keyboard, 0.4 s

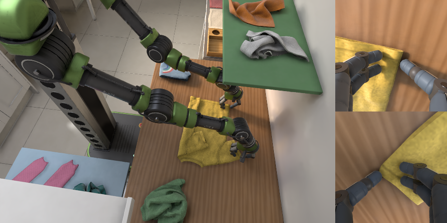R 356 949 321, 0 100 0, -91 0 42, 26, tips 0 -22 145, 12 21 146, -12 21 146. L 342 949 605, 0 100 0, 99 0 -11, 26, tips 0 22 145, 12 -21 146, -12 -21 146. Base. Camera 1766, 0 86 51, 100 0 0

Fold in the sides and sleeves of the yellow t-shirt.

R> a4 w2 x26 thumb 0 25 -9 index 0 -19 -6 middle 0 -19 -6 L> a4 x7 thumb 0 -4 -1 index 0 5 -1 middle 0 4 -1
